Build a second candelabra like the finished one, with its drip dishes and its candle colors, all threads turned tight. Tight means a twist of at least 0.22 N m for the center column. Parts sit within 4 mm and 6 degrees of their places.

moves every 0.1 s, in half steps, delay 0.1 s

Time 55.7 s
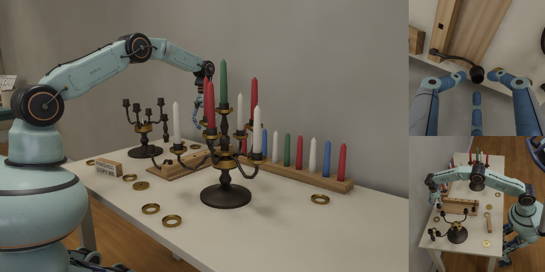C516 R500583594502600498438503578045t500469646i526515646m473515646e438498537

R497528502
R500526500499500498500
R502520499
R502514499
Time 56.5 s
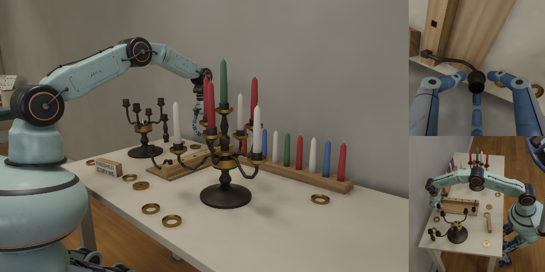C516 R500591594505600495438507578045t500469646i526515646m473515646e438501539

hold
Rt500504500i497498500
Rt500504500i497498500m504498500
Rt500504500i497498500m504498500
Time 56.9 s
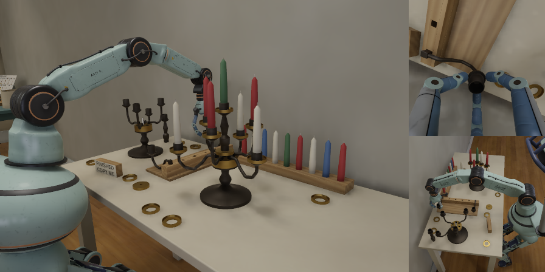C516 R500591594505600495438507578037t500474646i523513646m477513646e438501539

Rt500504500i497498500m504498500
Rt500504500i497498500m504498500
Rt500504500i497499500m504498500
Rt500499500i497499500m504498500
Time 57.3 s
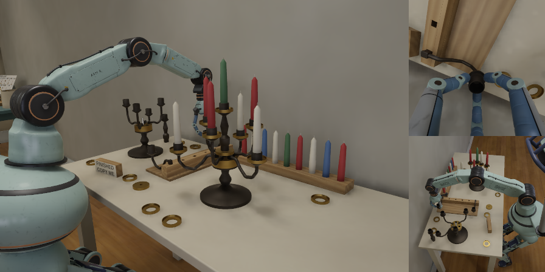C516 R500591594505600495438507579028t500478647i520511646m482511646e438501539

Ri497498500m504497500
Ri496498500m500499500
Rt500506498i495498498m505497497
Rt500511496i490495495m511494494
Rt500510497i491495495m510494495
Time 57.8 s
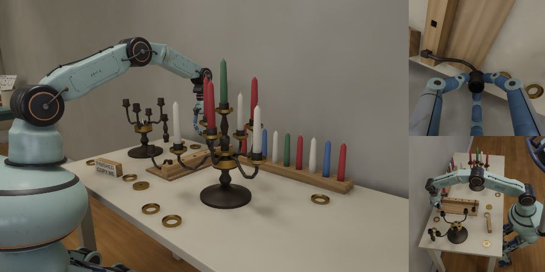C516 R500591594505600495438507579024t500478646i517510646m484509646e438501539

R500498500t500510496i490494494m511494494
R500490500i489493494m512494494
R498482501
R497466502t500511496m513493494
R497456502t500512495i487493494m514493493
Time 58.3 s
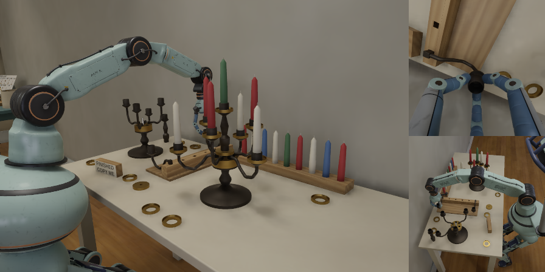C516 R500588594505600495439507579024t500478646i517510645m484509646e437499539

R498460501t500514494i486492493m516492492
R500472503t500515493i485492492m516491491
R500486500t500510496i489495496m511494495
R500494500t500511496i488495495m511493494
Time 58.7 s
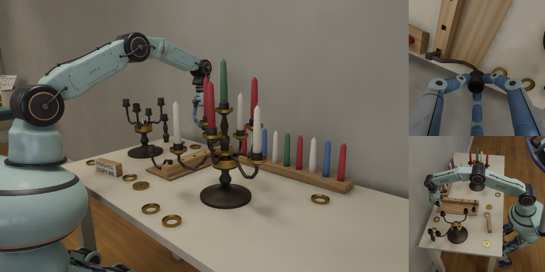C516 R499581595505600495438507578023t500479646i517509645m485509646e437497538

Rt500512495i487494494m513492493
R500498500t500514494i484492492m515491492
Rt500514493i484492491m515490491
R500492500
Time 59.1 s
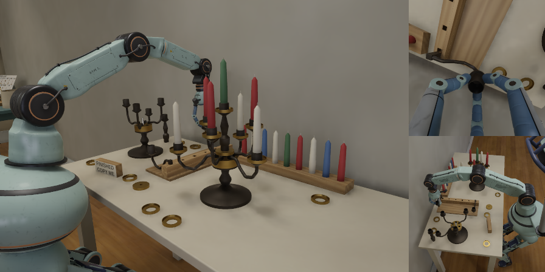C516 R499581595505600495438507578023t500479647i517510646m485509646e437497538

R497484500i484492492
R485472497499494498500
R467462493499488498500
R447448491500480500500
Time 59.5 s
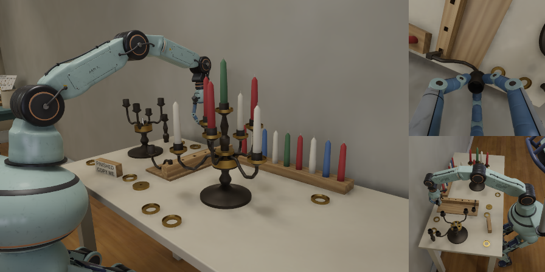C516 R498578594505600495437507577023t500479646i517510645m485509646e435494537

R427440489501474502500
R411436484498468501500
R398434482498462501500
R394432482500460500500
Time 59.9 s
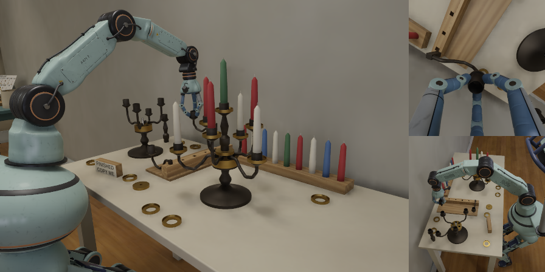C516 R480564591506600497421507561023t500479646i517510645m485509646e420472530

R395434484500462500500
R395438484498462501500
R392444484498462501500
R387454483498460501500
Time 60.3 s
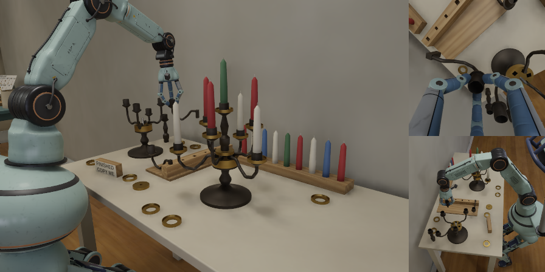C516 R458550588508600500407507536023t500479646i517510645m485509646e405457519

R384466480498460501500
R383480481500462500500
R380490481500460500500
R377500481500460500500
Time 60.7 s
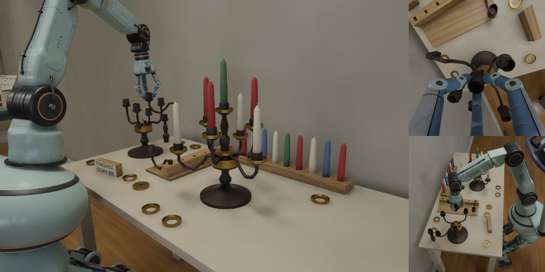C516 R432544584508600502401508508023t500479646i517510645m485509646e394449507

R383508481500462500500
R391522482500464500500
R402534483500466500500
R422544488500470500500t500515493i485493493m516491492
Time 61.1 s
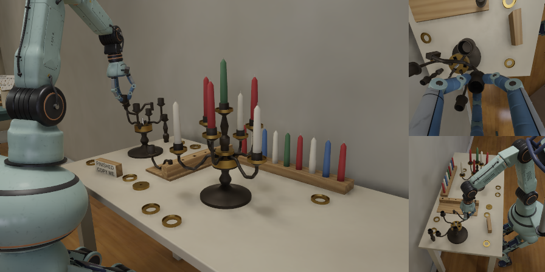C516 R408548579509600505403509480023t500479646i517510645m485509646e389446500

R443548492498478501500
R466544496498488501500
R483534498500494500500
R494522499
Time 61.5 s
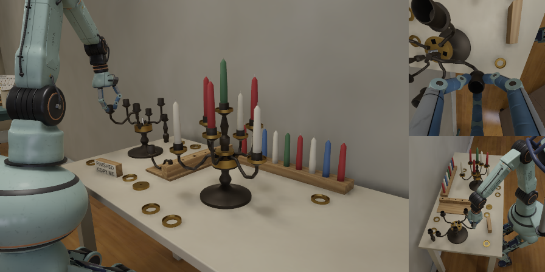C516 R397558578508600505406510466023t500480646i517510646m485510646e388447503

R499512498
R500504500
hold
hold
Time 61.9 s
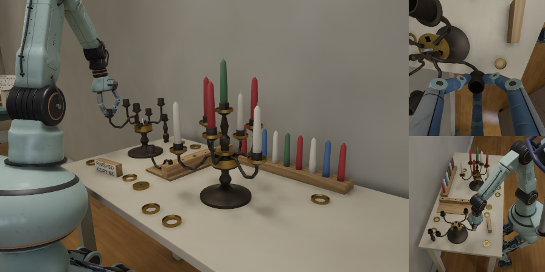C516 R396560578508600505407510466023t500480646i517510646m485510646e388447504

R500500500
R503504500
R503508500
R503510500
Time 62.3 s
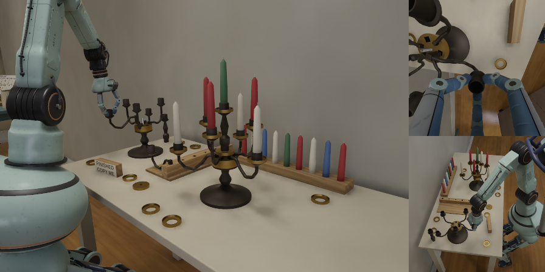C516 R397561578508600505407509466023t500480646i517510646m485510646e388447505

R500510500
R500508500
R502506499
R502506499
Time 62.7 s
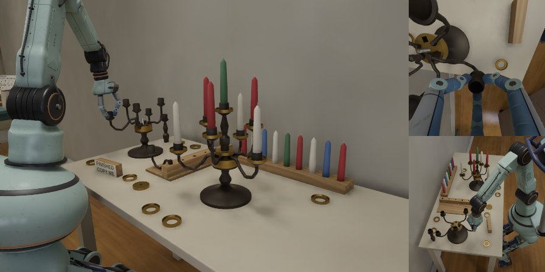C516 R397563578508600505407509466023t500480646i517510646m485510646e388448506

R500506500i484494493
R497504502
R498504501
R502506499
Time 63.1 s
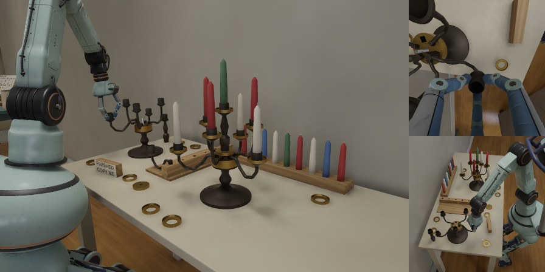C516 R397564578508600505407510466023t500480646i517511646m485510646e388448507

R503508500
R503510500
R502510499
R500510500
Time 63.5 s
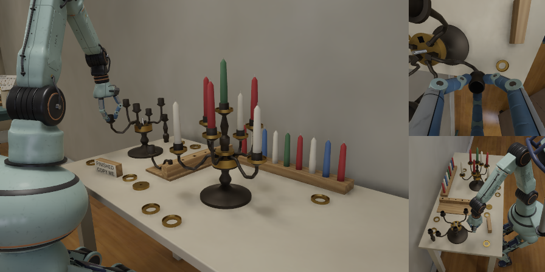C516 R397567578508600505407509466023t500480646i517511646m485510646e389449509

R500508500
R500510500
R500510500
R500510500
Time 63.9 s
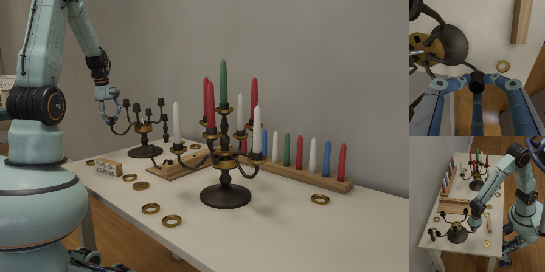C516 R397569578508600505407510466023t500480646i517511646m485510646e389449510

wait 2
Rm515490491
R500500500t500506497i493496497m508495496
Rt500499500i500500501m500500501
Rt500498500i502501500m498501500
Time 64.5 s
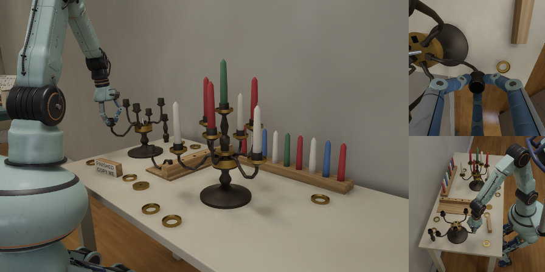C516 R397570578508600505407510466026t500479646i518512647m484511647e389449511

Rt500496500i503502500m496502500
Rt500493500i506503499m492504499
Ri507503500m492503500
Ri504501500m495502500
Rm497501500
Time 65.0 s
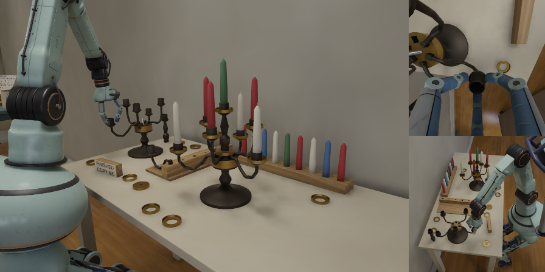C516 R397570578508599505407510466040t500472646i524514646m476514646e389449511

R500496500t500497500i502501500m497501500
R500488500
R502476499
R505464493500504500500
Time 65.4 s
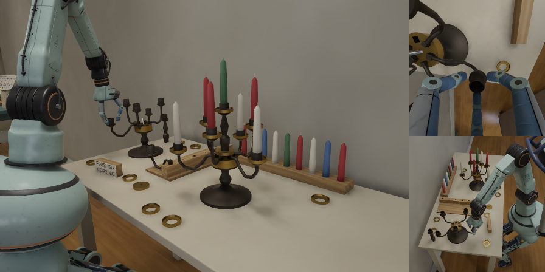C516 R397568578508599505407510466045t500469646i526515646m474515647e389449509

R512460480501512502500
R521462463501522504500
R532476441501536504500
R544492421499548506500
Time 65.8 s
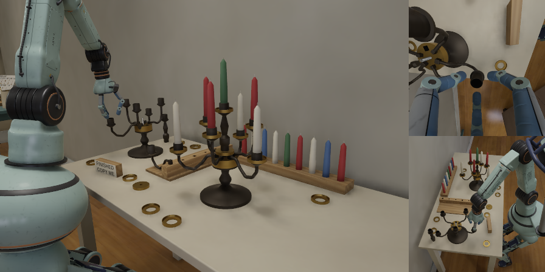C516 R401560572507600506403508478046t500469646i526515646m473516647e388445498

R557504411499556506500
R568510412499560506500
R580518424498562504500
R589526439498564504500
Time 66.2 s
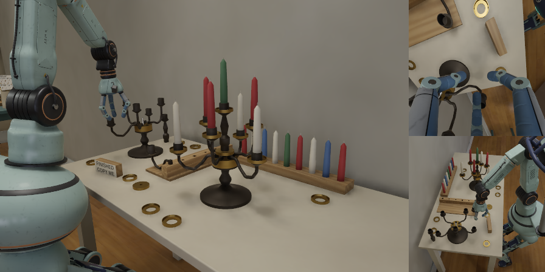C516 R414561554504600504402503520046t500469646i527515646m473516647e386443490

R596534457498562504500
R602542467497562502500
R594548476497554502500
R579552483497544502500
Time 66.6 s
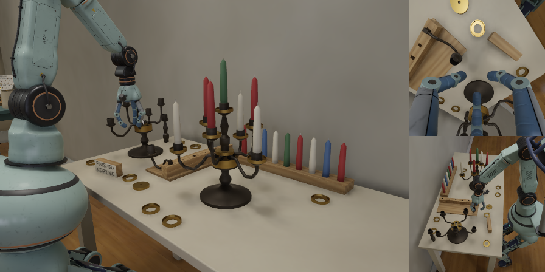C516 R434569545501600501421500561046t500469646i527515646m473515647e394446499

R560552488497534500500
R538546493499522498500
R519536495499512498500
R507526499
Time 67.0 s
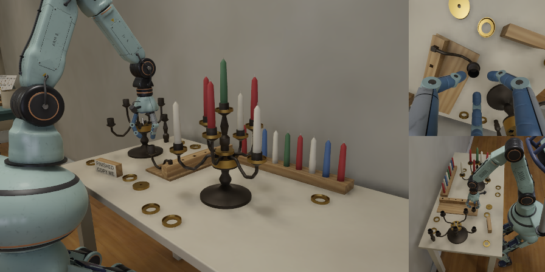C516 R445579542500600500437500577046t500469646i527515646m473515647e404451506

R501514502
R500506500
hold
hold
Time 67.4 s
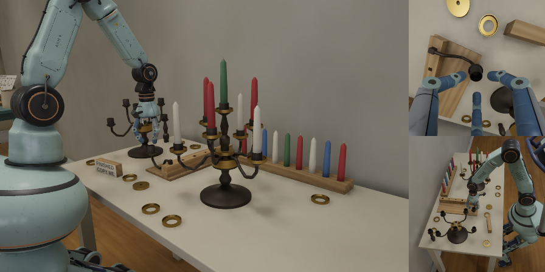C516 R446582542500600500437500578046t500469646i527515646m473515647e405452507

hold
R500504500499500498500
R498508501496500495500
R497518500493498495500
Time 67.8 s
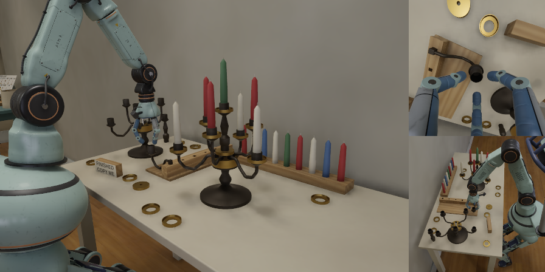C516 R446583542502600498437502578046t500469646i527515646m473515647e405452508

R499524498493498495500
R502526499496500495500
R502526499
R499520498
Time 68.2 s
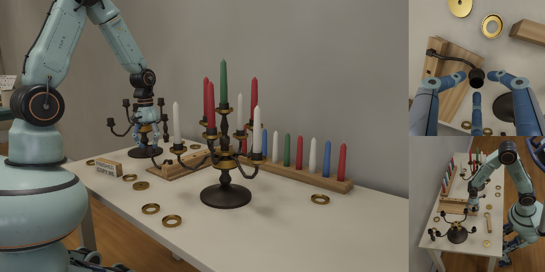C516 R446589542505600495437507577046t500469646i527515646m473515647e407454512

R500512500
R500506500
hold
hold
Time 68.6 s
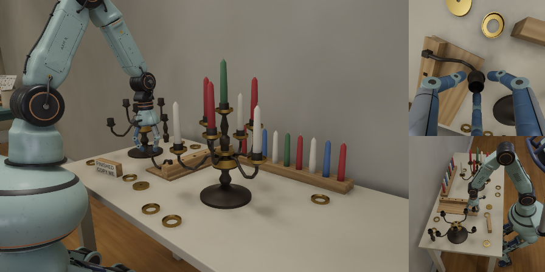C516 R446590542505600495437507577046t500469646i527515646m473515647e408455513

Rt500504500i496498500m504498500
hold
Rt500504500m504498500
Rt500504500i496498500m504497500
Rt500504500i497498500m504497500
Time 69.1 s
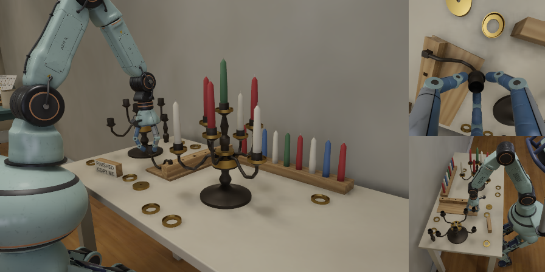C516 R446590542505600495437507577037t500474646i523513646m477513647e408455513

Rt500504500i497498500m504497500
Rt500504500i496498500m505498500
Rt500504500i496498500m505498500
Rt500499500i496498500m505498500
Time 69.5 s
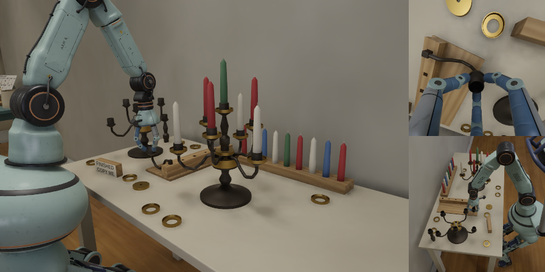C516 R446590542505600495437507577027t500478647i518511646m482511647e408455513

Rt500499500i496498500m500500499
Rt500503499i498498499m504497498
Rt500510497i491494496m511494495
Rt500514494i485491491m517490491
Rt500510496i488493494m514492494
hold
R500492500
